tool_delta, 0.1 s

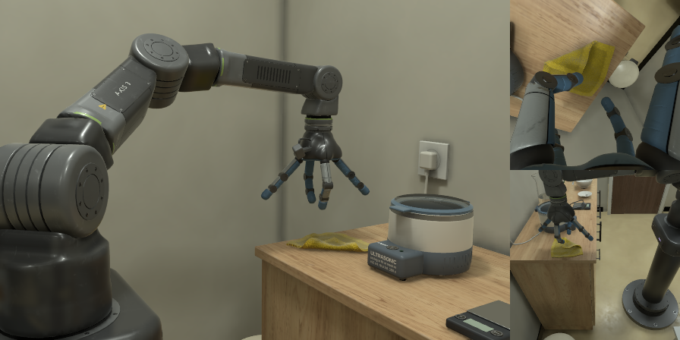R 135 251 1125, -1 100 0, -24 0 97, 45, tips 0 -35 146, 115 0 129, 0 26 147, -115 0 129. Camera 1148, 0 16 99, 100 0 0

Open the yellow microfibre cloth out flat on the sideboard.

R468483514500499501488t500509500i500500500m500497501r500500500
